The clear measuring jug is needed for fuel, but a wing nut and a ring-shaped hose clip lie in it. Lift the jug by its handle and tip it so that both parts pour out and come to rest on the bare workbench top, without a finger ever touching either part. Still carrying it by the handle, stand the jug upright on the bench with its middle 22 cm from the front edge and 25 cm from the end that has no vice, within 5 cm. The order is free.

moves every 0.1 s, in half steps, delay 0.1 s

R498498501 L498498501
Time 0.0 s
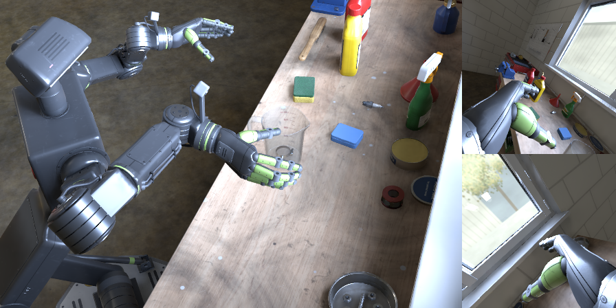C545 R519708456592528526527498404096t515488623i521606624m504606625r487607622l472604602e429692405 L482732588586536464455521413096t515512623i521394624m504394625r487393622l472396602e402775630

R498494501 L498494501
R498482501e500484500 L498482501e500484500
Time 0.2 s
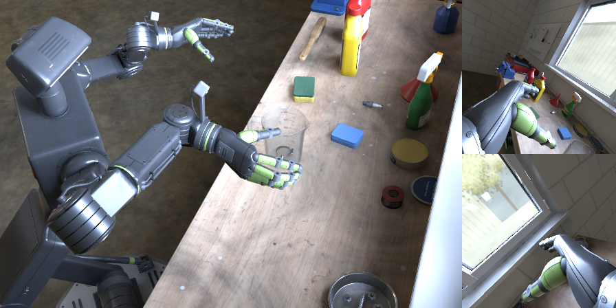C545 R519708456592528526527498404096t515488623i521606624m504606625r487607622l472604602e429692405 L482731588586536464455521413096t515512623i521394624m504394625r487393622l472396602e403775630

R498466501e500466500 L498468501e498468501
R498452501e500456500 L498454501e500456500
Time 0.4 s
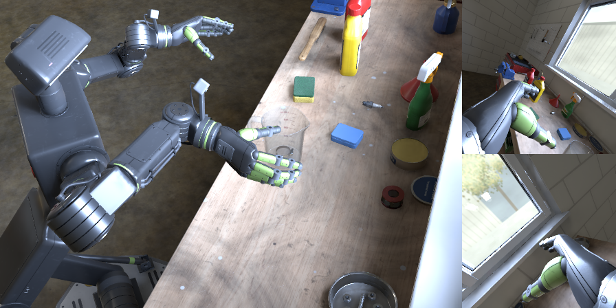C545 R519705456592528526527498404096t515488623i521606624m504606625r487607622l472604602e429691405 L482729588586536464455521413096t515512623i521394624m504394625r487393622l472396602e403773630

R498446501e498454501 L498446501e506452500
R498448501e498456501 L499448503e504452500
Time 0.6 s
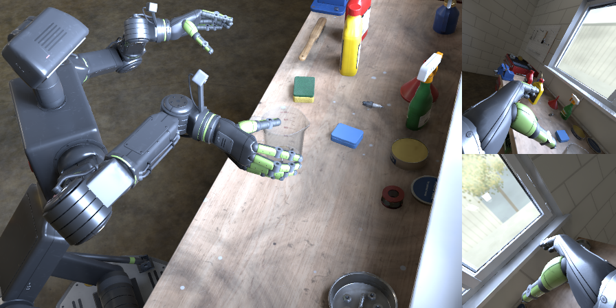C545 R519698456592528526527498404096t515488623i521606624m504606625r487607622l472604602e428684405 L482722588586536464455521413096t515512623i521394624m504394625r487393622l472396602e403766630

R496452501e498458501 L498454501e502456499
R496458501e500458500 L498460501e500460500
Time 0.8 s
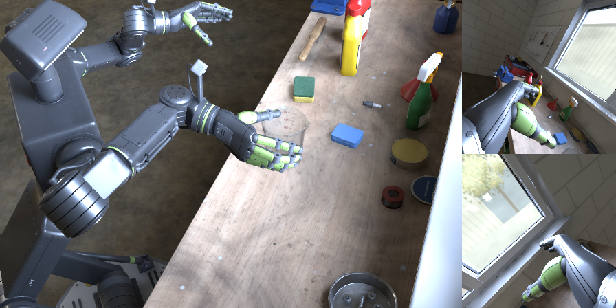C545 R519693456592528526527498404096t515488623i521606624m504606625r487607622l472604602e428679405 L482717588586536464455521413096t515512623i521394624m504394625r487393622l472396602e404761630

R498460501e500460500 L498460501e498462501
R498460501e502462499 L496460501e498462501
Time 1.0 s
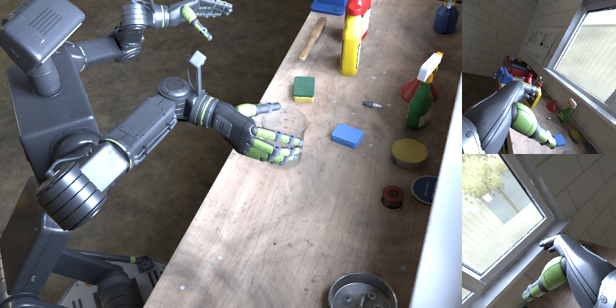C545 R519688456592528526527498404096t515488623i521606624m504606625r487607622l472604602e428674405 L482712588586536464455521413096t515512623i521394624m504394625r487393622l472396602e403756630

R498460501e502462499 L496460500e498462501
R496462501e502460499 L497464499e496464500
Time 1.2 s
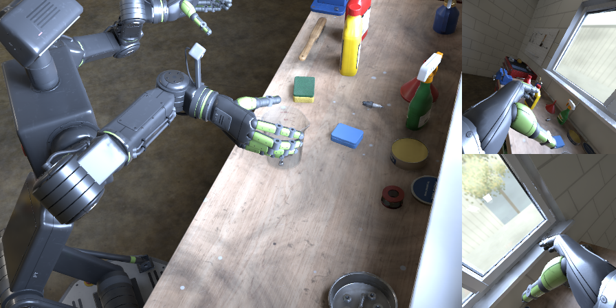C545 R519684456592528526527498404096t515488623i521606624m504606625r487607622l472604602e428670405 L482708588586536464455521413096t515512623i521394624m504394625r487393622l472396602e403752630

R496474501e504466499 L498474501e491472499
R497488499e504482499 Le492486501
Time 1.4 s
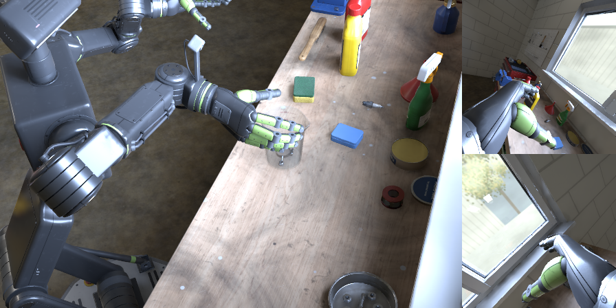C545 R519681456592528526527498404096t515488623i521606624m504606625r487607622l472604602e428668405 L482705588586536464455521413096t515512623i521394624m504394625r487393622l472396602e403750630

hold
hold
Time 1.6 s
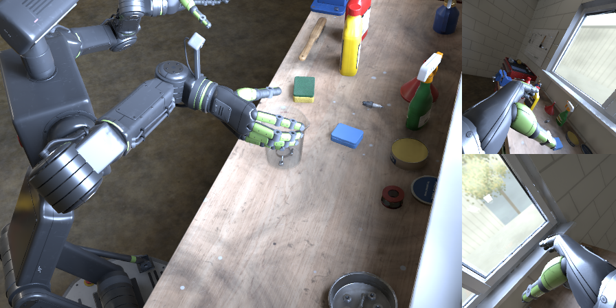C545 R519681456592529526527498404096t515488623i521606624m504606625r487607622l472604602e429666405 L482705588586536464455520413096t515512623i521394624m504394625r487393622l472396602e402748630

hold
hold
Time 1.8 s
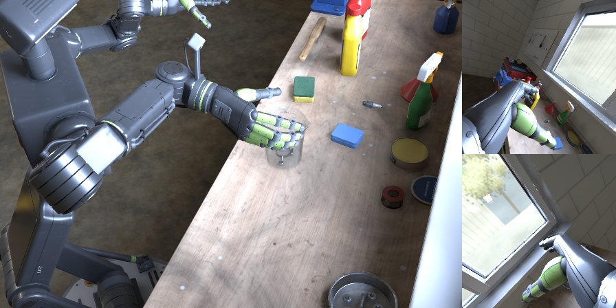C545 R519681456592528526527498404096t515488623i521606624m504606625r487607622l472604602e429666405 L482705588586536464455521413096t515512623i521394624m504394625r487393622l472396602e402748630

R496496501
Rt511509503i502508497m500503500r500501500
Rt541534500i506522488m500515497r499509497l498502499
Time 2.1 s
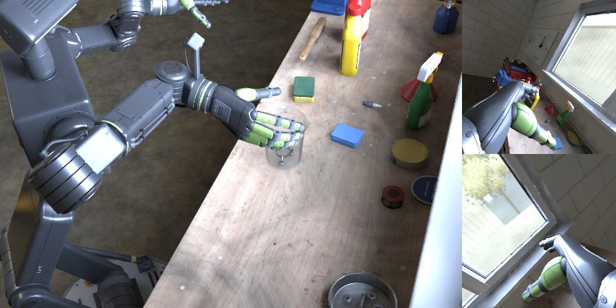C545 R519681456592528526527498404096t517489624i521607624m504607625r487607622l472604602e429666405 L482705588586536464455521413096t515512623i521394624m504394625r487393622l472396602e402748630

Rt556567483i509530481m501534488r495523489l492508494
Rt543584465i511532473m502539481r492531482l488513489
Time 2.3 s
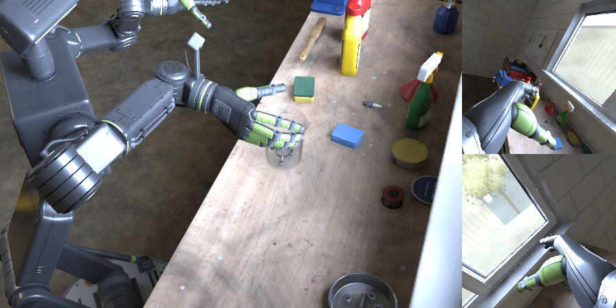C545 R519681456592528526527498404090t554518623i526624615m504623622r486617618l469607601e429666405 L482705588586536464455521413096t515512623i521394624m504394625r487393622l472396602e402748630

Rt517565466m502532478r491529478l484516484
Rt497536479m501518483r494518483l487512487
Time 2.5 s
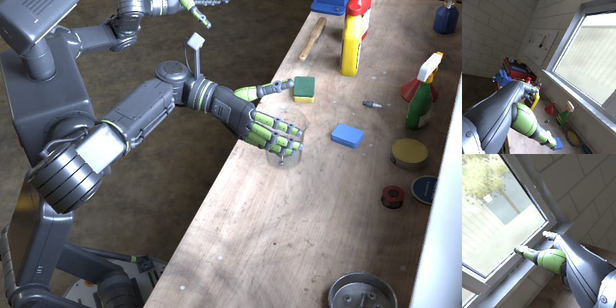C545 R519681456592528526527498404058t576572596i533641599m506649607r480639604l461615594e429666405 L482705588586536464455521413096t515512623i521394624m504394625r487393622l472396602e402748630

Rt494514492i502505494r497509489l491506491
Rt496507496l495504494
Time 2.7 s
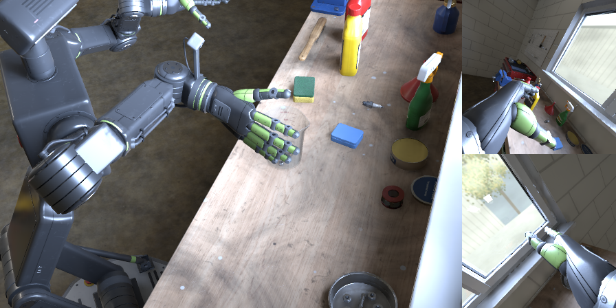C545 R519681456592528526527498404052t571583589i534644596m506656599r477646596l453621586e429666405 L482705588586536464455521413096t515512623i521394624m504394625r487393622l472396602e402748630

R498498501m500501498
R503506497499498503500i500501499
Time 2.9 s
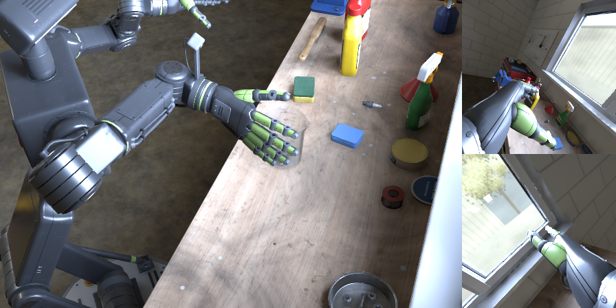C545 R519681456592528526527498404050t570586587i535646594m506656598r477648594l451623583e429666405 L482705588586536464455521413096t515512623i521394624m504394625r487393622l472396602e402748630

R512516491498496507500t499501499
R525528482499492513500
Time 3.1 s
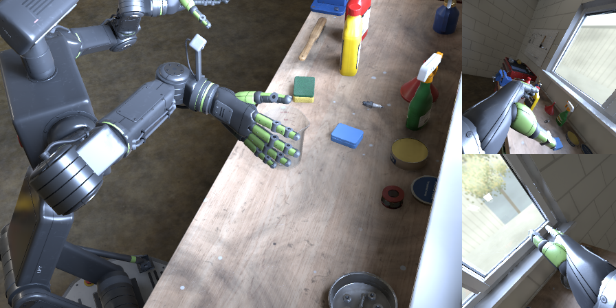C545 R521683455591531527529498404049t569587587i535646593m506657597r477648593l451624582e429667404 L482705588586536464455521413096t515512623i521394624m504394625r487393622l472396602e402748630

R535544475497486520500
R543560466497482525500
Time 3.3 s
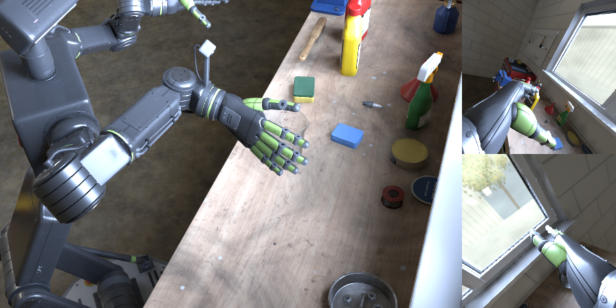C545 R525689453587538531534500406049t569587587i535646593m506657597r477648593l451624582e430672401 L482705588586536464455521413096t515512623i521394624m504394625r487393622l472396602e402748630

R549570459498480527500
R546578458499476524500e504562471
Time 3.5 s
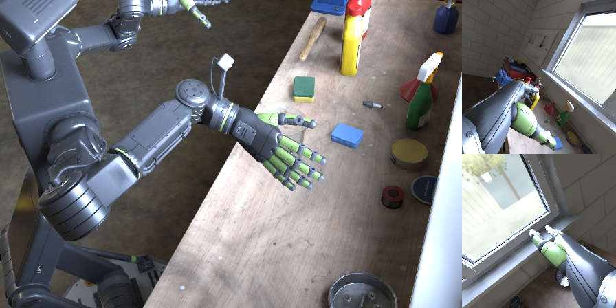C545 R530697448580547537541503409049t569587587i535646593m506657597r477648593l451624582e432679397 L482705588586536464455521413096t515512623i521394624m504394625r487393622l472396602e402748630

R540582460499474520500e494554474
R533586463498472516500e489536483
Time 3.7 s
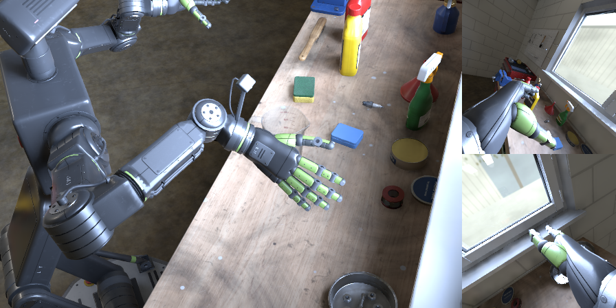C545 R535707444571554545550506414049t569587587i535646593m506657597r477648593l451624582e431685394 L482705588586536464455521413096t515512623i521394624m504394625r487393622l472396602e402748630

R526590468499470513500e487518490
R519592473500470511500e489508494
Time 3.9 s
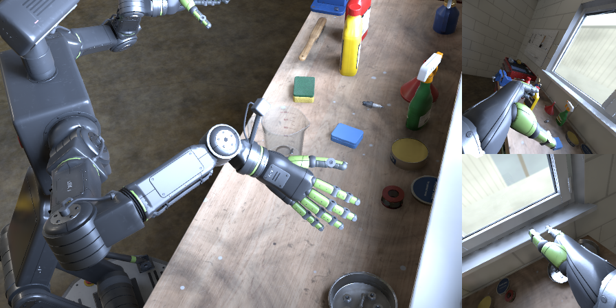C545 R538718441562557553560509420049t569587587i535646593m506657597r477648593l451624582e430688393 L482705588586536464455521413096t515512623i521394624m504394625r487393622l472396602e402748630

R512596480500470506500
R502598493501468504500
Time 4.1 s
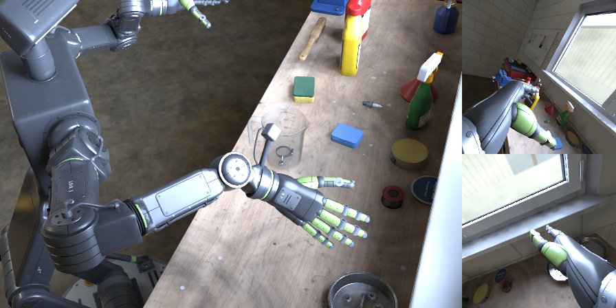C545 R539729439554559560569511428049t569587587i535646593m506657597r477648593l451624582e429689392 L482705588586536464455521413096t515512623i521394624m504394625r487393622l472396602e402748630

R494598507503468501500
R487596520504468500500
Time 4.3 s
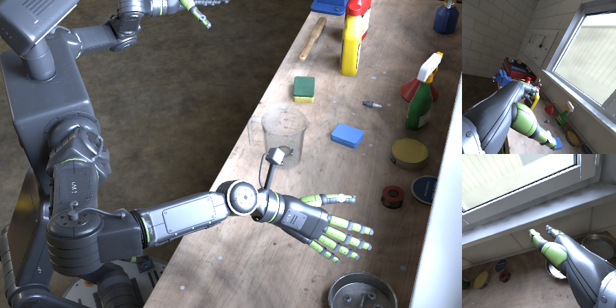C545 R539740440545559567577512438049t569587587i535646593m506657597r477648593l451624582e430691392 L482705588586536464455521413096t515512623i521394624m504394625r487393622l472396602e402748630

R479592534506468498500
R473584545507468497500
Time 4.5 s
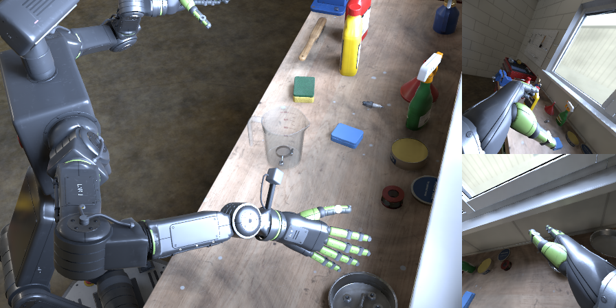C545 R536751444536557574585513448049t569587587i535646593m506657597r477648593l451624582e433694392 L482705588586536464455521413096t515512623i521394624m504394625r487393622l472396602e402748630

R468576556509468496500
R462566562511470496500
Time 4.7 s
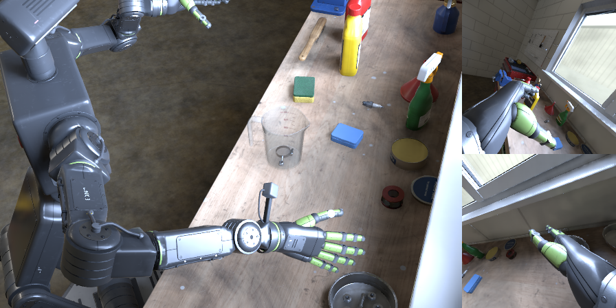C545 R532760450527554580591514460049t569587587i535646593m506657597r477648593l451624582e435699391 L482705588586536464455521413096t515512623i521394624m504394625r487393622l472396602e402748630

R456558569511472496500
R450552575511472496500
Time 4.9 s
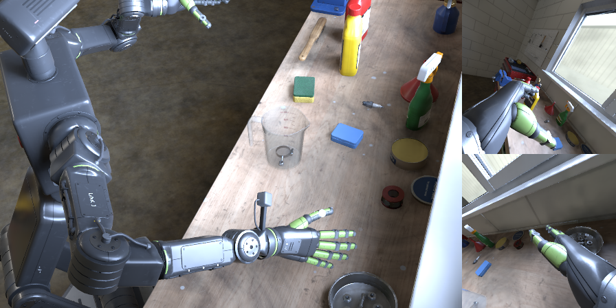C545 R528767458519549585595514471049t569587587i534646593m506657597r477648593l451624582e437705391 L482705588586536464455521413096t515512623i521394624m504394625r487393622l472396602e402748630

R448544581514472497500
R444540582514474497500
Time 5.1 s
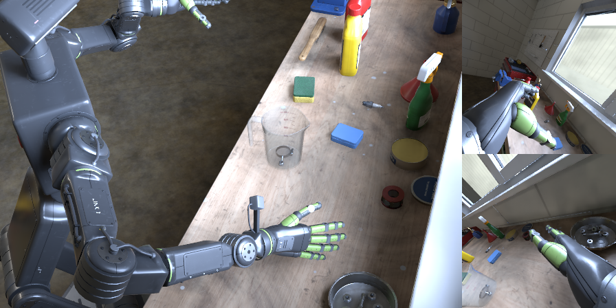C545 R522771467510545589597514483049t569587587i534646593m506657597r477648593l451624582e439711391 L482705588586536464455521413096t515512623i521394624m504394625r487393622l472396602e402748630

R442532583514474497500
R440524582516474496500
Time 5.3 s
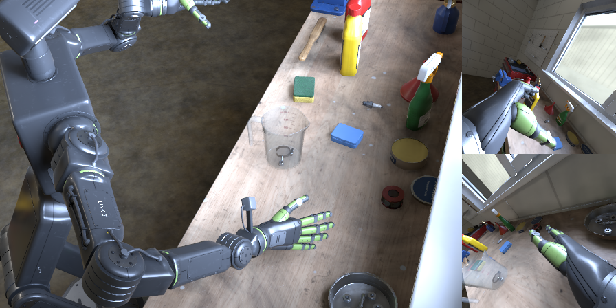C545 R516775476501540592599513493049t569587587i534646593m506657597r477648593l451624582e442714392 L482705588586536464455521413096t515512623i521394624m504394625r487393622l472396602e402748630

R435518581516474498500
R435512579516476498500
